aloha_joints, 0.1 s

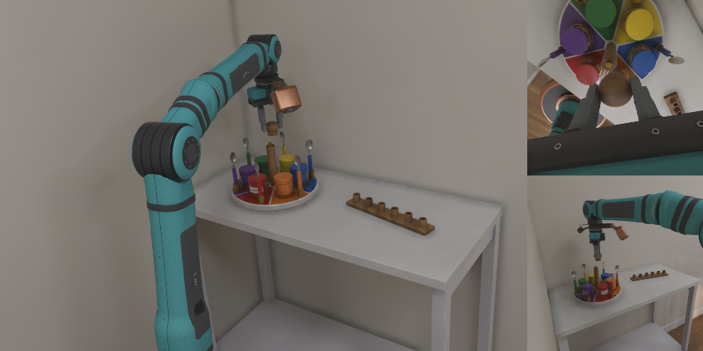R joints 27 3 84 0 93 135, 615 -279 1078, -1 0 -100, 32 -95 0, 39. Base. Camera -1040 -204 1690, 91 -2 -42, -7 -99 -11
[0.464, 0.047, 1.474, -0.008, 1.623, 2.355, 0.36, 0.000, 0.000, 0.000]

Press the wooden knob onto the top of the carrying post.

[0.443, 0.055, 1.489, 0.000, 1.599, 2.375, 0.27, 0.000, 0.000, 0.000]
